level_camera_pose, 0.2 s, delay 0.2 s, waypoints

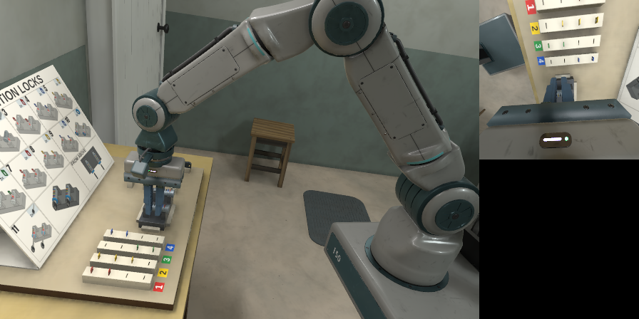R -117 473 620, 0 100 0, -100 0 2, 9. Base. Camera 1390, 7 47 88, 99 -14 0
R471618405500600500400500502009 B500500500

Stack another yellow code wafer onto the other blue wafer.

R468621385500600500400500502009
